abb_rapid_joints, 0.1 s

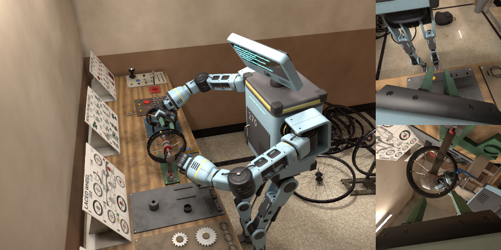R joints 76 53 -97 60 4 83 23, 488 -286 170, 1 100 0, -78 1 -63, 60. L joints 82 21 -94 80 111 -104 38, 348 117 86, -67 9 -74, 33 93 -19, 23. Torso joints 515. Base. Camera 711 1093 1166, -20 -79 -58, -97 25 -1
T_ROB_R: MoveAbsJ [76.3,53.1,-96.9,60.0,4.5,83.0,23.4], vmax, fine, tool0;
T_ROB_R: g_MoveTo 59.9;
T_ROB_L: MoveAbsJ [82.2,21.5,-93.7,80.2,110.7,-104.2,37.8], vmax, fine, tool0;
T_ROB_L: g_MoveTo 23.4;
Set_torso [514.7];
Set_base [0.0,0.0,0.0];

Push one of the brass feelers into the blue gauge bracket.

T_ROB_R: MoveAbsJ [76.4,53.3,-96.9,60.3,4.4,82.9,23.4], vmax, fine, tool0;
T_ROB_L: MoveAbsJ [85.2,20.1,-100.8,78.0,112.3,-104.6,42.2], vmax, fine, tool0;
